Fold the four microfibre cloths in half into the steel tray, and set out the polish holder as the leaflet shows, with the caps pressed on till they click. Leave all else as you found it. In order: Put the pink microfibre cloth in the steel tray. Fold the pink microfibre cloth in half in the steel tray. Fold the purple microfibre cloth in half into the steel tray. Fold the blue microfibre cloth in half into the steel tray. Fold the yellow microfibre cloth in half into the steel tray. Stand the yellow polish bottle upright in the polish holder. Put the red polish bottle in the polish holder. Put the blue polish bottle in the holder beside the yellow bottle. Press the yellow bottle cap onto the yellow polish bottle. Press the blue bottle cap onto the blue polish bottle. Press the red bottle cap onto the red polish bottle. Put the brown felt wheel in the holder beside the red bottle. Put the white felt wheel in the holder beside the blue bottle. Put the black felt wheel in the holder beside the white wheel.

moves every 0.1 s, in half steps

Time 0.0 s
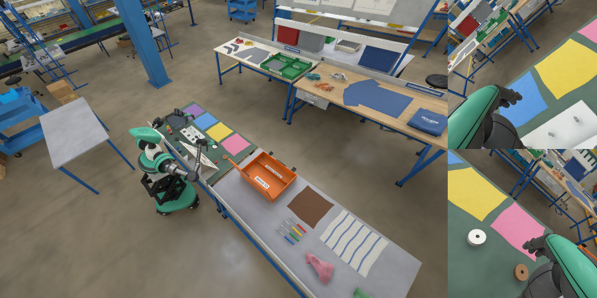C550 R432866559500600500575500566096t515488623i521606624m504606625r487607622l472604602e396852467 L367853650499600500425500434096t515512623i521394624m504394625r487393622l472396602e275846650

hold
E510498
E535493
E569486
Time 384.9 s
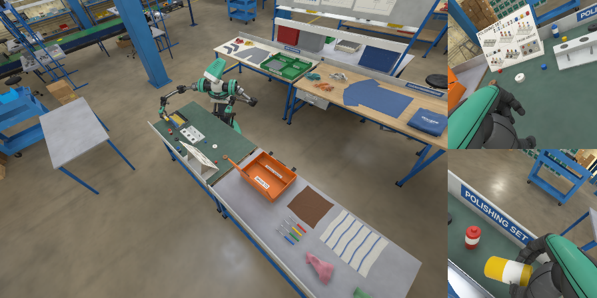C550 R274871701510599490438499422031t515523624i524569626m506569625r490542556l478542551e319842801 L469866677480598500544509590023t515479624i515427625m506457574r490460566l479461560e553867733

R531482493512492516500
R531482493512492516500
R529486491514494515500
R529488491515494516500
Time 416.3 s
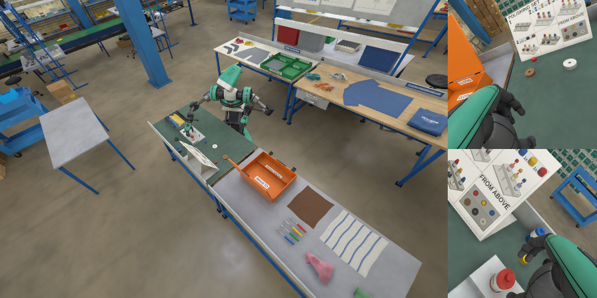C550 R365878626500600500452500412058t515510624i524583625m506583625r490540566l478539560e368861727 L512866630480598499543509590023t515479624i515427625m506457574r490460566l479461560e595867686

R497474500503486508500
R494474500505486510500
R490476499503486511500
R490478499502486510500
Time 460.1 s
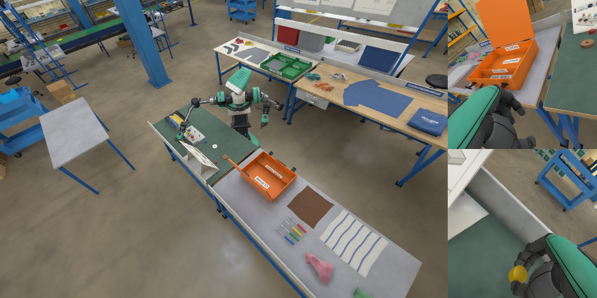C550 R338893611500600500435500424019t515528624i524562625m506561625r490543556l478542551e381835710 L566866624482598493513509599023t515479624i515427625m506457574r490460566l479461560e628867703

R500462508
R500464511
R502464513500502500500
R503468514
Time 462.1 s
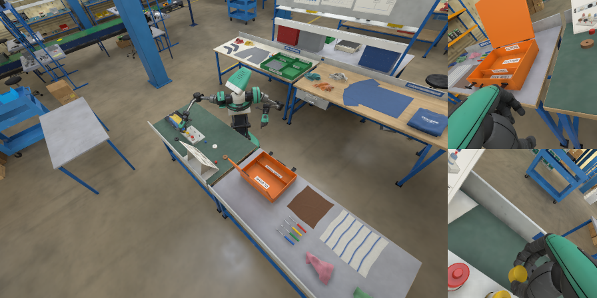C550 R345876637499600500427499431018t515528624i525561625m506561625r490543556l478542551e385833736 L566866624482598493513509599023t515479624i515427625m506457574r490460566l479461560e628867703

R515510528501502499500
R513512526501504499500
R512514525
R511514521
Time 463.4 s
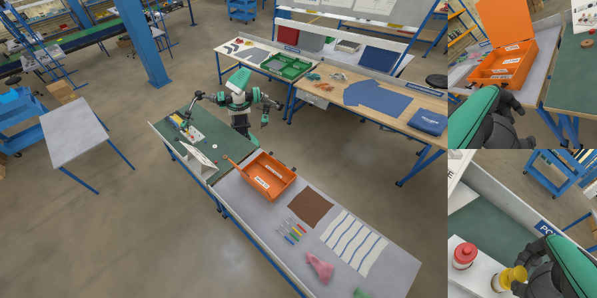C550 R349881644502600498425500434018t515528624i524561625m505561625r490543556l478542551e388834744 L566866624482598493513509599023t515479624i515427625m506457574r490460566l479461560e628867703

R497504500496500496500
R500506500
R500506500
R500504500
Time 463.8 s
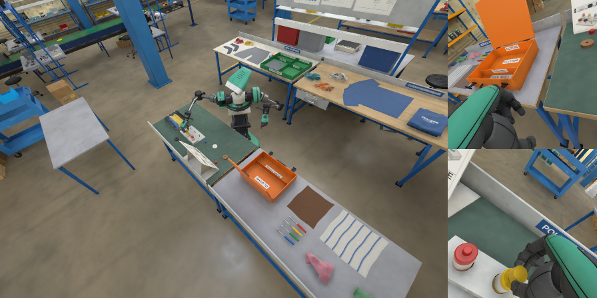C550 R349882644504600496425500434018t515528624i524561625m505561625r490543556l478542551e388834745 L566866624482598493513509599023t515479624i515427625m506457574r490460566l479461560e628867703

R500504500
R500504500
R500504500e500508500
R500504500
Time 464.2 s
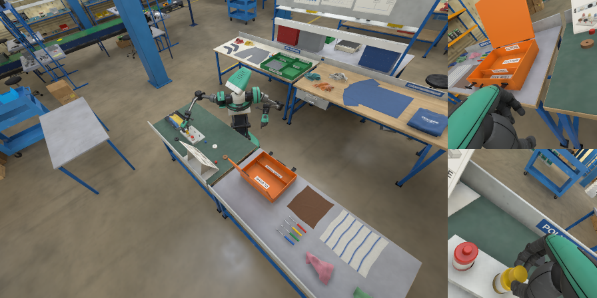C550 R349883644504600496425500434018t515528624i524561625m505561625r490543556l478542551e388834745 L566866624482598493513509599023t515479624i515427625m506457574r490460566l479461560e628867703

R500504500
R501506501
R501506501
R500504500
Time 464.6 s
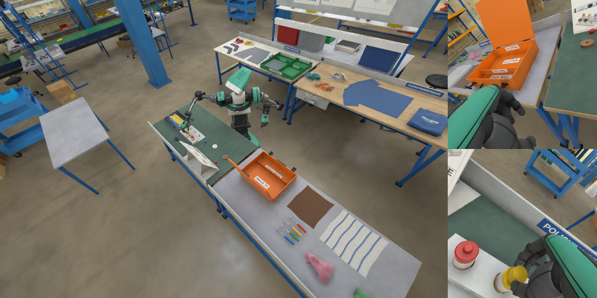C550 R349884644504600496425500434018t515528624i524561625m505561625r490543556l478542551e388835745 L566866624482598493513509599023t515479624i515427625m506457574r490460566l479461560e628867703

R500504500t502527490m500488495
R500504500
R500504500
R499504501
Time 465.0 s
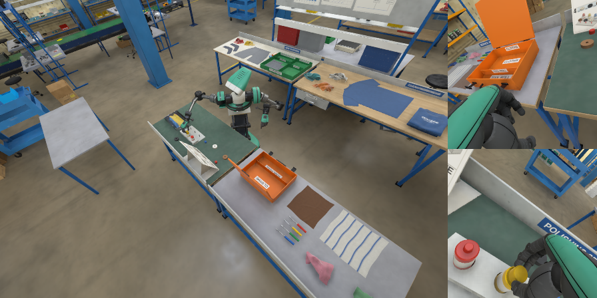C550 R349885644504600496425500434018t514528624i524561625m505561625r490543556l478542551e388835745 L566866624482598493513509599023t515479624i515427625m506457574r490460566l479461560e628867703

R500506500
R500506500
R500500500
hold
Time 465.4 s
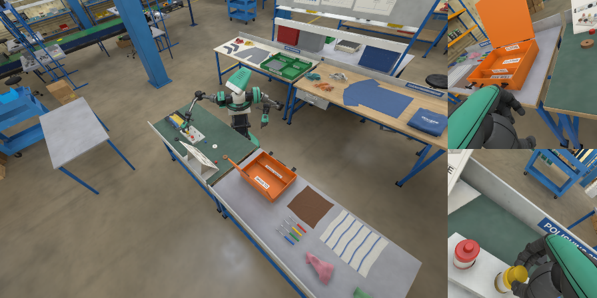C550 R349885644504600496425500434018t514528624i524561625m505561625r490543556l478542551e388835745 L566866624481598493513509599023t515479624i515427625m506457574r490460566l479461560e628867703

hold
hold
hold
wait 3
R500504500
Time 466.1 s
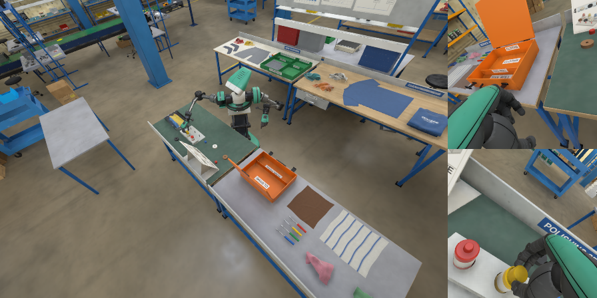C550 R349885644504600496425500434018t514528624i524561625m505561625r490543556l478542551e388835745 L566866624482598493513509599023t515479624i515427625m506457574r490460566l479461560e628867703

hold
R499506501
hold
R500508500
hold
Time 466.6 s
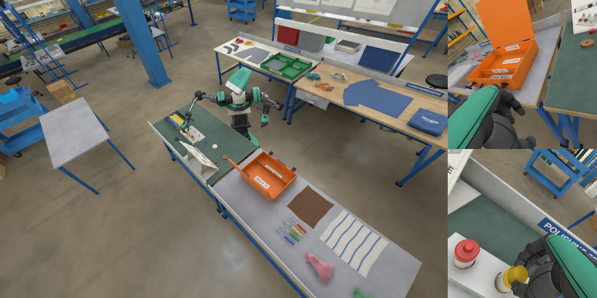C550 R349886644504600495425500434018t514528624i523561625m505561625r490543556l478542551e388835745 L566866624481598493513509599023t515479624i515427625m506457574r490460566l479461560e628867703

R500510500
Rt503526491i497484493
R499512501
R499514501
R499514501
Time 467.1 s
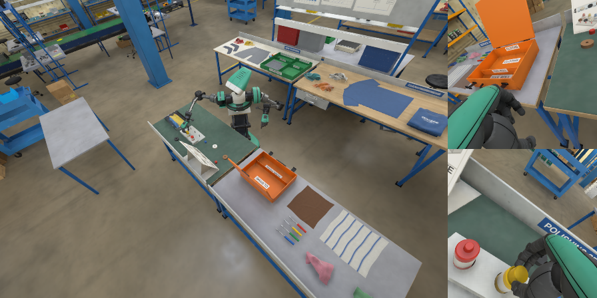C550 R349886644504600495425499434018t514528624i523561625m505561625r490543556l478542551e388835745 L566866624481598493513509599023t515479624i515427625m506457574r490460566l479461560e628867703

R499516501
hold
R499516501
hold
hold
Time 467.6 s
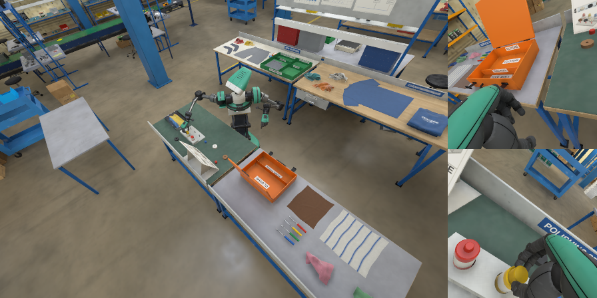C550 R349886644503600495425499434018t514527624i523561624m505561624r490543556l478542551e388835745 L566866624481598493513509599023t515479624i515427625m506457574r490460566l479461560e628867703

R499510501
R499506501
R499500501
R499496501
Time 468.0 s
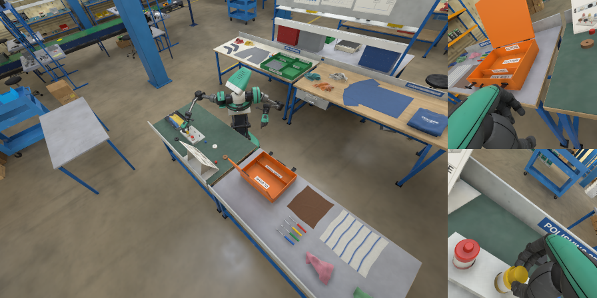C550 R349886644504600496425500434018t514527624i523561625m505561625r490543556l478542551e388835745 L566866624482598493513509599023t515479624i515427625m506457574r490460566l479461560e628867703

R500494500
R500492500
hold
hold
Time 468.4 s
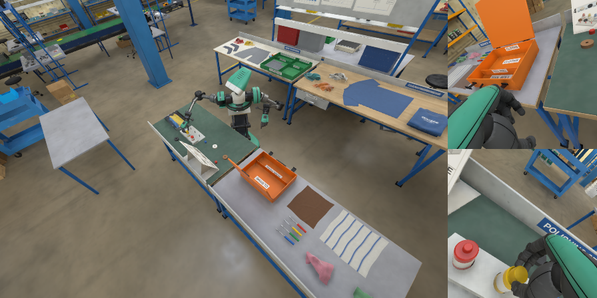C550 R348885644504600496425500434018t514527624i523561625m505561625r490543556l478542551e388834745 L566866624482598493513509599023t515479624i515427625m506457574r490460566l479461560e628867703

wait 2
R501502501
R503504500
R500504500
R500502500
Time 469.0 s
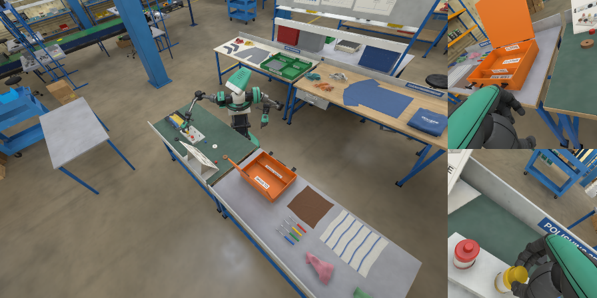C550 R349886644504600496425500434018t514527624i523561625m505561625r490543556l478542551e388834745 L566866624482598493513509599023t515479624i515427625m506457574r490460566l479461560e628867703

Rt502521494i499488496m500492497
Rt501507499i500496499m500497499
Rt500499500i500501500m500501500
Rt500499500
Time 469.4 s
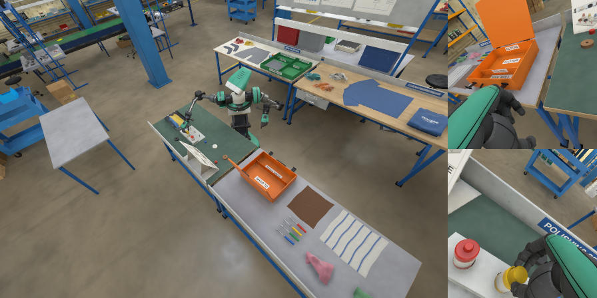C550 R349886644504600496425500434021t514526624i524562625m505561625r490543556l478542551e388834745 L566866624482598493513509599023t515479624i515427625m506457574r490460566l479461560e628867703

Rt500499500i499502500m500502500
Rt500499500i499502500m500503500
Rt500496499i500506500m500508500r500499501l500499501
Rt501490499i500513500m500513500r500497503l500500503
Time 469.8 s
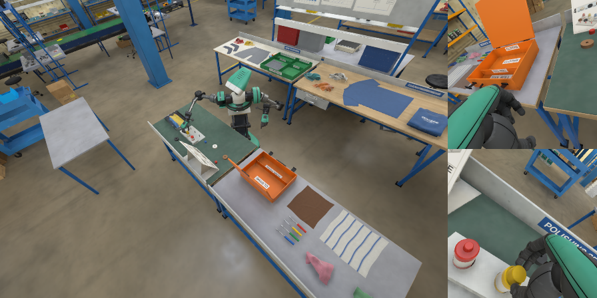C550 R349886644504600496425500434030t514522624i523567625m505568625r490542556l478541551e388834745 L566866624482598493513509599023t515479624i515427625m506457574r490460566l479461560e628867703

Rt501491500i501512500m501512500r500498506l500499504
Rt501496500l501497504
Rr500500503l501498505
Rt500501500r500500502l500500503
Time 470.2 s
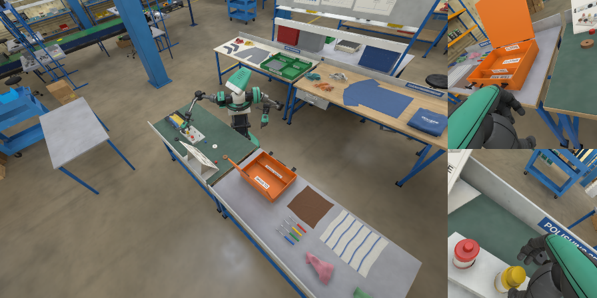C550 R349886644504600496425500434046t515516624i524577625m506577625r490540562l478539557e388834745 L566866624482598493513509599023t515479624i515427625m506457574r490460566l479461560e628867703

Rr500500502l500500503
Rr500500502
Rr500500502
R500500500r500500502
Rr500500502
hold
R500494500
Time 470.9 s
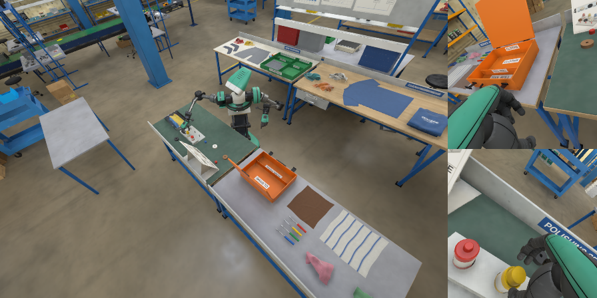C550 R349886644504600496425500434046t515516624i524577625m506577625r490540566l478539559e388834745 L566866624482598493513509599023t515479624i515427625m506457574r490460566l479461560e628867703

R500486500
R500474500
R501464501
R501462501
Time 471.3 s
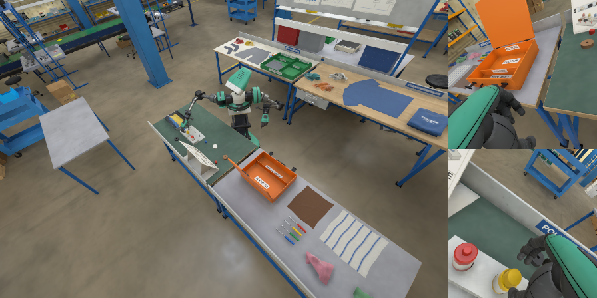C550 R349881644504600496425500434046t515516624i524577625m506578625r490540566l478539559e388834745 L566866624482598493513509599023t515479624i515427625m506457574r490460566l479461560e628867703

R500468500
R501476499500498500500
R504482498500496500500
R510488495501494501500
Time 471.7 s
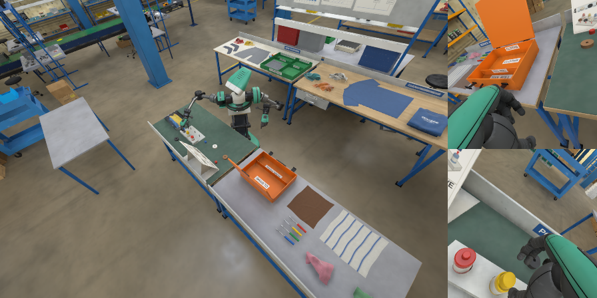C550 R349875644504600496426500433046t515516624i524577625m506578625r490540566l478539559e388833745 L566866624482598493513509599023t515479624i515427625m506457574r490460566l479461560e628867703

R515490492501492501500e499506499
R524490489501492501500e497506494
R529490486501492501500
R535492483501494501500
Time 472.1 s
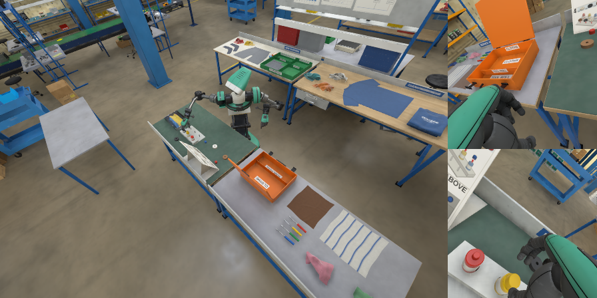C550 R354873642503600497430500429046t515516624i524577625m506578625r490540566l478539559e388834744 L566866624482598493513509599023t515479624i515427625m506457574r490460566l479461560e628867703

R539494482501494501500
R540494480503492503500
R540494480503492503500
R540494480501492501500
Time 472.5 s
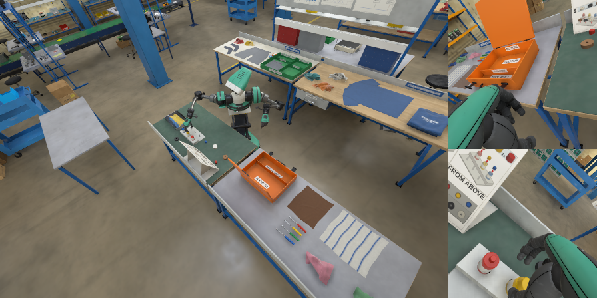C550 R362872638501600499434500425046t515516624i524577625m506578625r490540566l478539559e387833742 L566866624482598493513509599023t515479624i515427625m506457574r490460566l479461560e628867703

R542496482501494501500
R539498482501494501500
R536500482501492501500e494506486
R535500483500492500500
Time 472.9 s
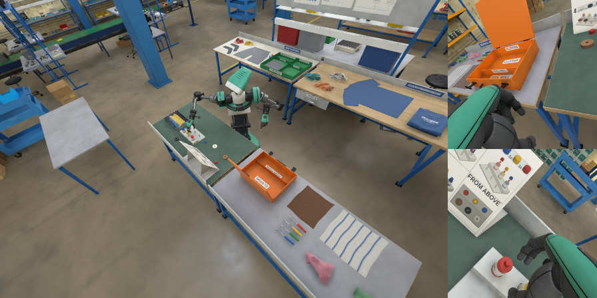C550 R371871634500600500438500422046t515516624i524577625m506578625r490540566l478539559e385833739 L566866624482598493513509599023t515479624i515427625m506457574r490460566l479461560e628867703

R532500484500494500500
R534502485500496500500
R535504483500494500500
R535506483500494500500
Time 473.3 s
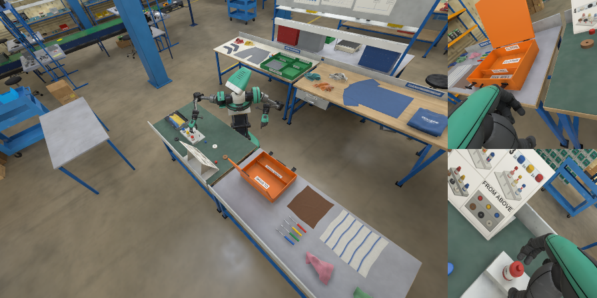C550 R378872631500600500441500419046t515516624i524577625m506578625r490540566l478539559e384833736 L566866624482598493513509599023t515479624i515427625m506457574r490460566l479461560e628867703

R536508482500494500500
R536508482500494500500
R535508483
R535510483499496499500
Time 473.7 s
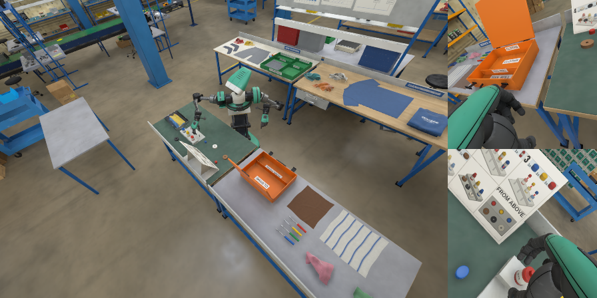C550 R386874627500600500444500417046t515516624i524577625m506578625r490540566l478539559e383832731 L566866624482598493513509599023t515479624i515427625m506457574r490460566l479461560e628867703

R532512484500494500500
R532512484500494500500
R531514485500494500500
R529514486500494500500
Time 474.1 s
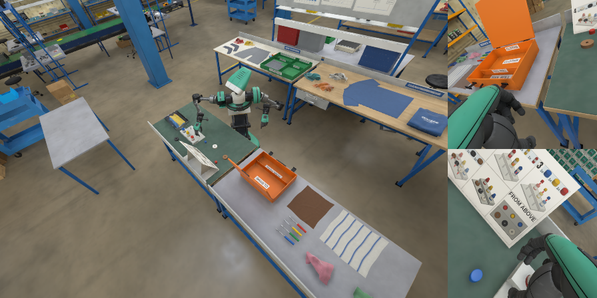C550 R393877623500600500448500415046t515516624i524577625m506578625r490540566l478539559e382832727 L566866624482598493513509599023t515479624i515427625m506457574r490460566l479461560e628867703

R526514487500494500500
R522516488500494500500
R520516491500496500500
R517516491499496499500
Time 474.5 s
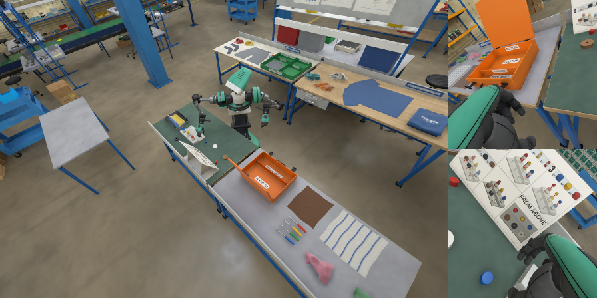C550 R398880621500600500451500413046t515516624i524577625m506578625r490540566l478539559e382832724 L566866624482598493513509599023t515479624i515427625m506457574r490460566l479461560e628867703

R515518492499496499500
R511524494500496500500
R511528494
R510532495500498500500e498508493
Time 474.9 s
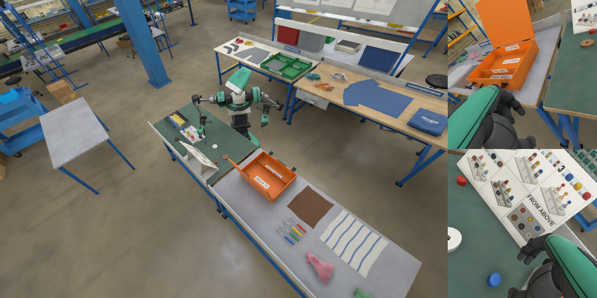C550 R400885619500600500454500411046t515516624i524577625m506578625r490540566l478539559e381832722 L566866624482598493513509599023t515479624i515427625m506457574r490460566l479461560e628867703

R508534497500498500500
R507534496500496500500
R506534497
R503528500
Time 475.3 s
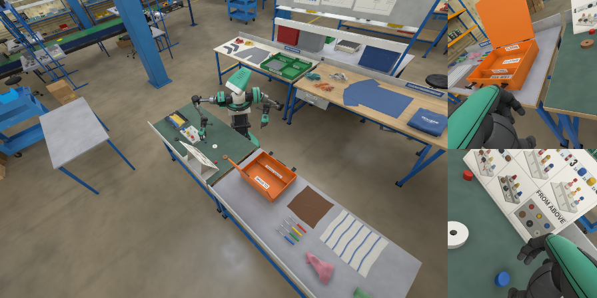C550 R402893619500600500456500410046t515516624i524577625m506578625r490540566l478539559e381833720 L566866624482598493513509599023t515479624i515427625m506457574r490460566l479461560e628867703

R500516500
R500508500
hold
hold
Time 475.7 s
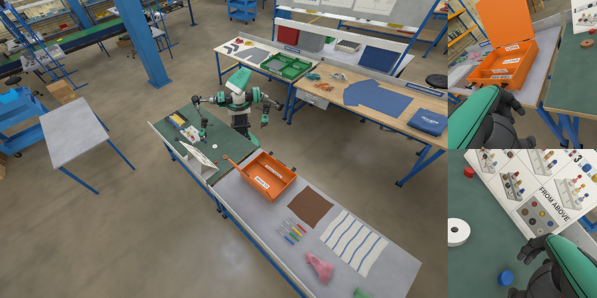C550 R402895618500600500456500410046t515516624i524577625m506578625r490540566l478539559e381833719 L566866624482598493513509599023t515479624i515427625m506457574r490460566l479461560e628867703

hold
R500500500
R500504500
R500508500
R500508500
R500510500
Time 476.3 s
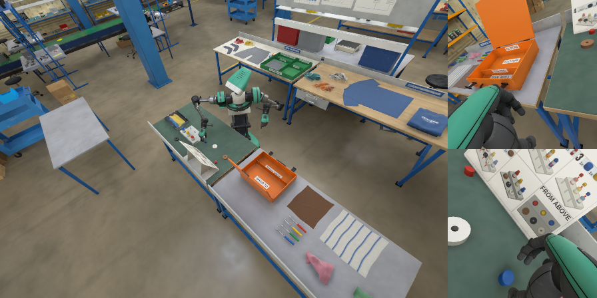C550 R402897618500600500456500410046t515516624i524577625m506578625r490540566l478539559e381833719 L566866624482598493513509599023t515479624i515427625m506457574r490460566l479461560e628867703

R500510500
R500510500
R500512500
R500512500
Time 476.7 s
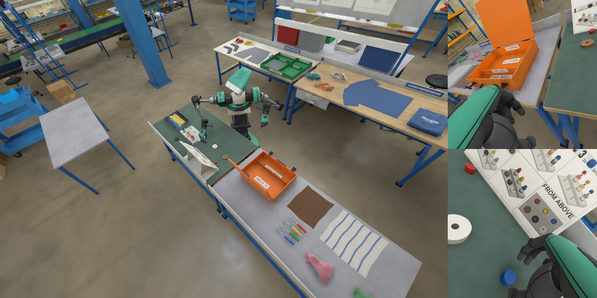C550 R402899618500600500456500410046t515516624i524577625m506578625r490540566l478539559e381833718 L566866624482598493513509599023t515479624i515427625m506457574r490460566l479461560e628867703

R500512500t500502500
R500510500t501509499i500496500m500496499r500500498l501500499
R500510500t500503500i500499500m500499500r500501500l501500500
R500510500t500498501r500500501
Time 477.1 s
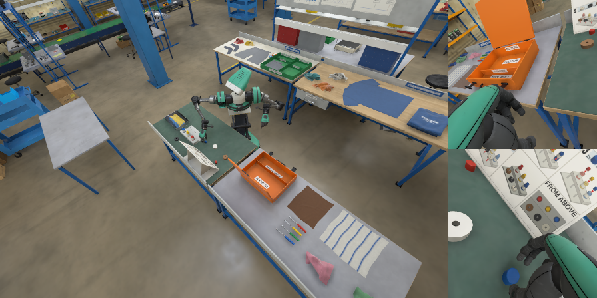C550 R402902618500600500456500410038t515522624i524575625m506575624r490540565l479539559e381833718 L566866624482598493513509599023t515479624i515427625m506457574r490460566l479461560e628867703

R500512500m500501501r500500501l500500501
R500512500
R500510500t500499500
R500510500
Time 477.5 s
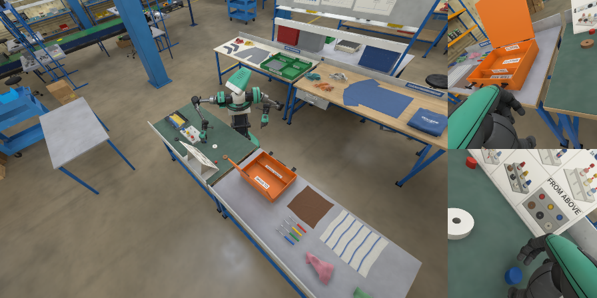C550 R402904618500600500456500410044t515517625i524576625m506576625r490540566l479539560e381833717 L566866624482598493513509599023t515479624i515427625m506457574r490460566l479461560e628867703

R500512500
R500512500
R500510500
R500508500
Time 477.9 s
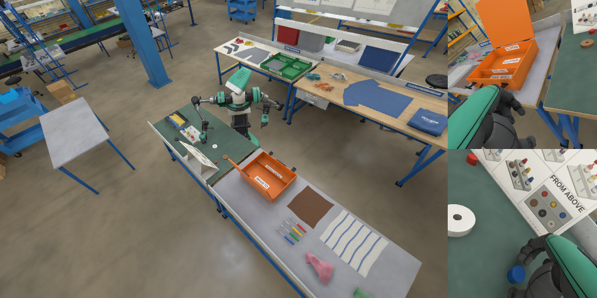C550 R402907618500600500456500410044t515517625i524576625m506576625r490540566l479539560e381834716 L566866624482598493513509599023t515479624i515427625m506457574r490460566l479461560e628867703

R499506501
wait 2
R501500501
hold
Rt500503500i500499501m500498500
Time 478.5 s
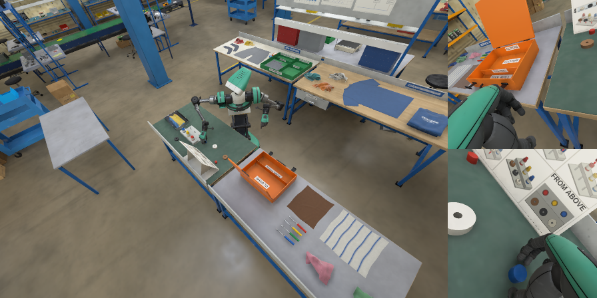C550 R402908618500600500456500410044t515517625i524576625m506576625r490540566l479539560e381834716 L566866624482598493513509599023t515479624i515427625m506457574r490460566l479461560e628867703

Rt500506500i500496501m500495500
Ri500495500m500495500
Rt500505500i500494500m500495500
Rt500505500i500494500m500495500
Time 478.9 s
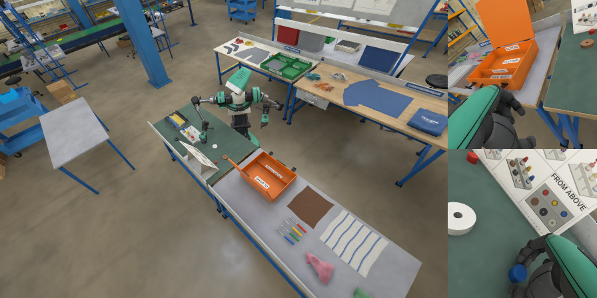C550 R402908618500600500456500410033t515523625i524571626m506571625r490540566l479539560e381834716 L566866624482598493513509599023t515479624i515427625m506457574r490460566l479461560e628867703

Rt500505500i500495500m500495500
Rt500505500i500494500m500495500
Rt500505500i500494500m500495500
Rt500501500i500499500m500495500
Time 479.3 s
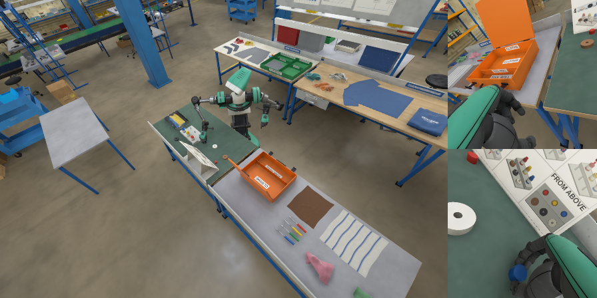C550 R402908618500600500456500410023t515527625i524565626m506565625r490540566l479539560e381834716 L566866624482598493513509599023t515479624i515427625m506457574r490460566l479461560e628867703

Rt500505499i500497499m500498499
R500500500t501516495i499492497m500495497r500500498l500500498
Rt502523492i498488496m500492496r500500497l501500497
Rt502521493i498489497r500500497
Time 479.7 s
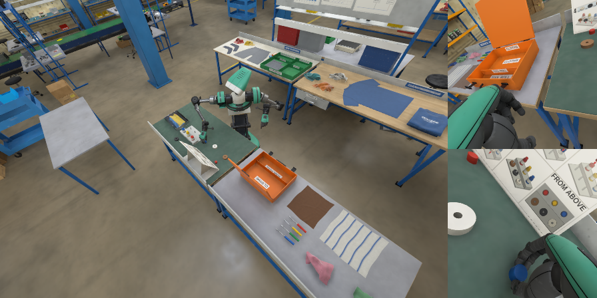C550 R402908618500600500456500410019t514530624i524564625m506564625r490540565l479539558e381834716 L566866624482598493513509599023t515479624i515427625m506457574r490460566l479461560e628867703

Rm500491497r500500497l501501497
Ri498488497r500500497
Rt503519494r500500497l500500498
Ri498488496m499490496r500500497l500500498
